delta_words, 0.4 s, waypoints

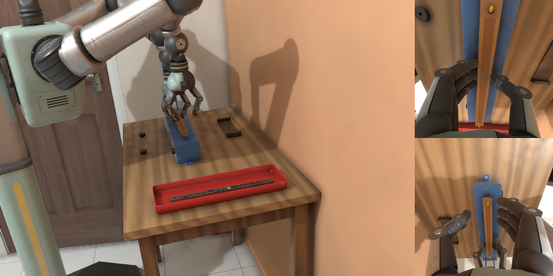R -111 384 1179, 0 100 1, -97 0 -23, 48, tips 0 -33 145, 23 32 147, 0 32 147, -23 32 147. L -163 451 1366, 0 100 -1, 98 0 22, 21, tips 0 21 145, 23 -18 146, 0 -18 146, -23 -18 146. Base. Camera 554, -4 38 92, 100 9 0

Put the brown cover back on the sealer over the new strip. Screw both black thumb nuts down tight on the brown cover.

R right 0 open 1t500500500i500500500m500500500r500500500 L left 1 up 2 tipaway 0 open 2t500501500i500499500m500499500r500499500 B500500500
